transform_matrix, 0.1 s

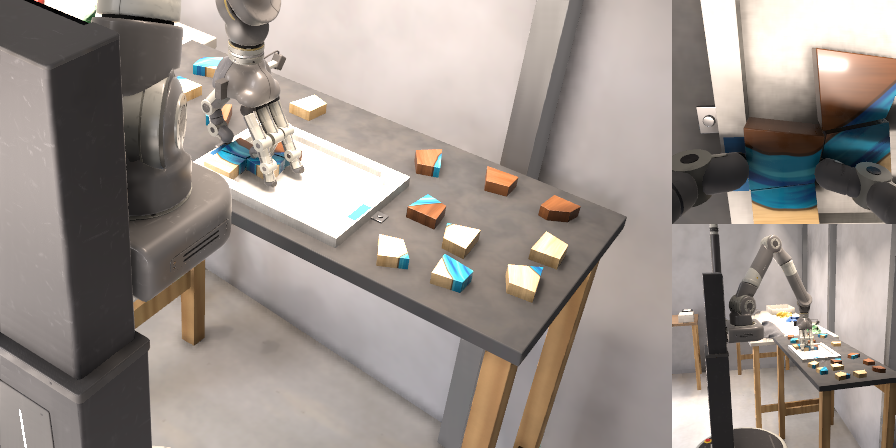R 456 128 35, -2 0 -100, -8 -100 0, 45, tips 0 -36 158, 30 104 173, 0 32 160, -30 94 176. Base. Camera -679 -729 926, 70 40 -59, 55 -83 9
matrix: 0.996 -0.084 -0.016 0.456 -0.084 -0.996 0.002 0.128 -0.016 -0.001 -1.000 0.035; gripper: 0.045; thumb: 0.000 -0.036 0.158; index: 0.030 0.104 0.173; middle: 0.000 0.032 0.160; ring: -0.030 0.094 0.176
base: 0.000 0.000 0.000

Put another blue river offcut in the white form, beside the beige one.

matrix: 0.997 -0.076 -0.015 0.457 -0.076 -0.997 0.003 0.129 -0.016 -0.001 -1.000 0.041; gripper: 0.046; thumb: 0.000 -0.037 0.158; index: 0.030 0.107 0.171; middle: 0.000 0.034 0.160; ring: -0.030 0.097 0.175
